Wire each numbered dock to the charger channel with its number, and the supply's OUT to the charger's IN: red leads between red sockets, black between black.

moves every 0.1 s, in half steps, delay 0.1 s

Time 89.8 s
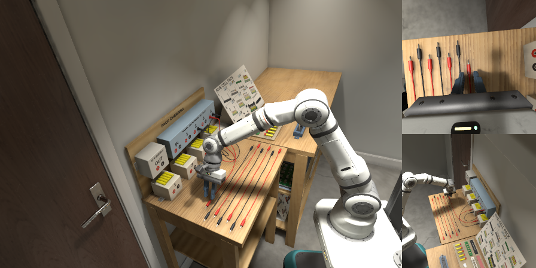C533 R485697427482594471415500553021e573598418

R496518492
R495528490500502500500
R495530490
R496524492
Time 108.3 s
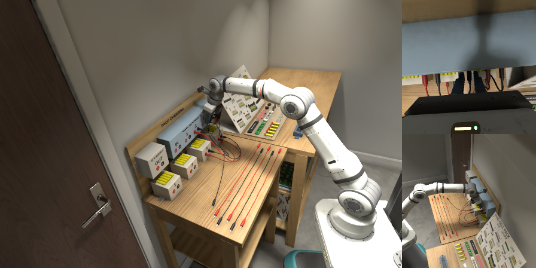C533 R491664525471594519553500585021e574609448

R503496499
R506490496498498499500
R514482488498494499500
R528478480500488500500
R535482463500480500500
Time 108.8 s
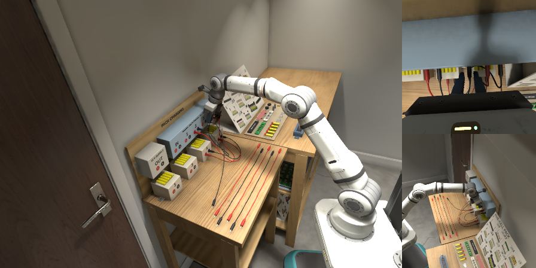C533 R494661522470594517549500587021e577606447

R534488448500472500500
R524500434500466500500
R510508423500462500500
R500514418500460500500
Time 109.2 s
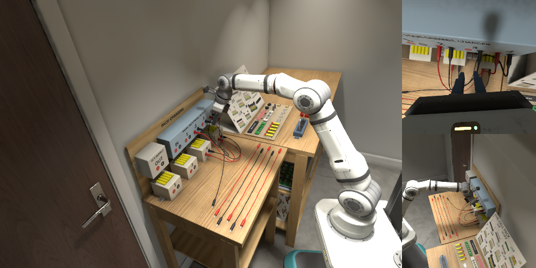C533 R499660509467594510528500596021e584599439

R491516417500460500500
R491516417500460500500
R492516415498460499500
R492518415498460499500
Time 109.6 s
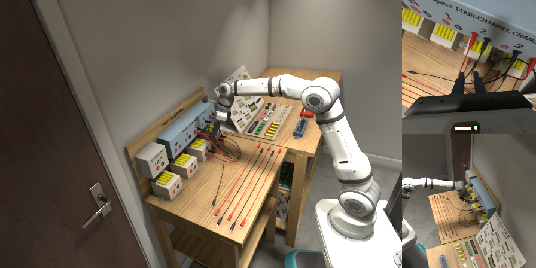C533 R497663494465594501503500600021e586596433

R491520417500460500500
R491524417500460500500
R493526420500460500500
R492528422498460499500
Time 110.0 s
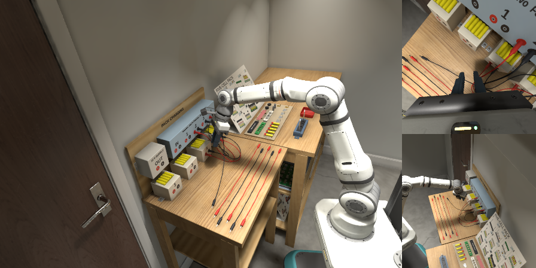C533 R495668477467594491474500596021e588594428

R492530422498460499500
R494534422500460500500
R494534420500460500500
R494532420500460500500
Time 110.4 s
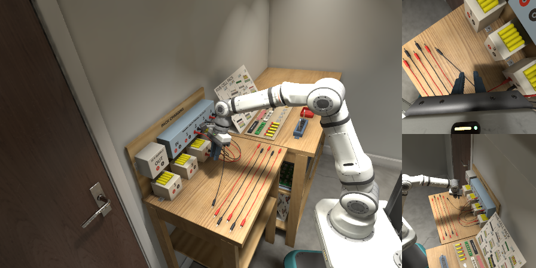C533 R493676458471594481444500583021e586593423

R494532422500460500500
R494532422500460500500
R494534422498460499500
R495538427498460499500
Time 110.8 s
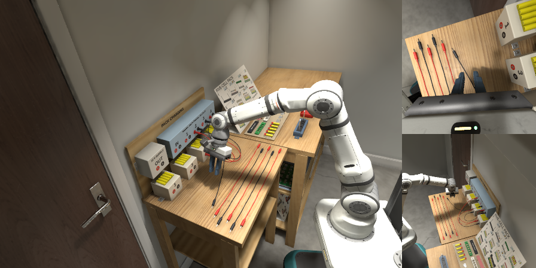C533 R492683442478594473422500563021e583594420

R495544433500460500500
R495546446500464500500
R495548458500468500500
R496542473500478500500
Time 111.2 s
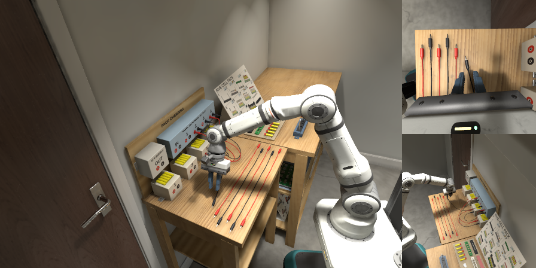C533 R490692430486594469408500540021e577596419

R499530485500486500500
R500514494
hold
R500500500
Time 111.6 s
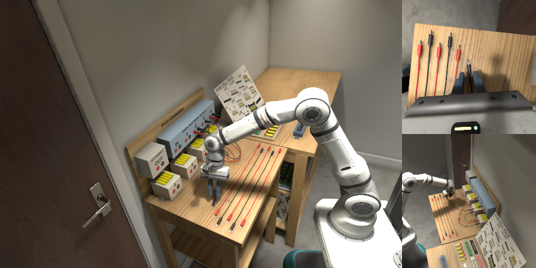C533 R490696428488594468406500534021e574597419

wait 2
R499510497500498500500
R497520495
R497528491
R496530488
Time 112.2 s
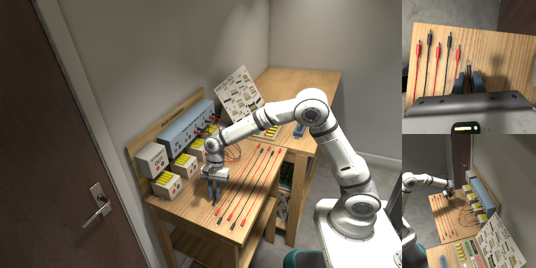C533 R490699427489594468406500534021e573598419

R497524491
R497516495
R501506498
hold
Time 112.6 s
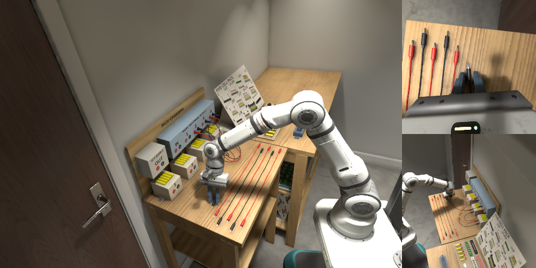C533 R489704425489594468406500534021e571599419

hold
R500500500500500500479
hold
hold
hold
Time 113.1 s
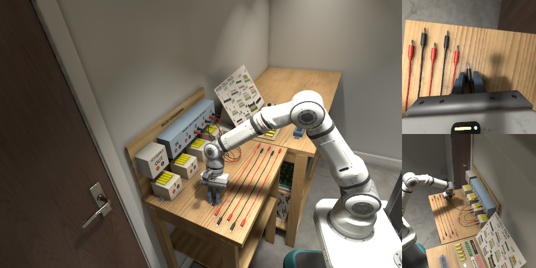C533 R489704425489594468406500534017e571599419

hold
hold
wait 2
R501494503
R501486504500502500500
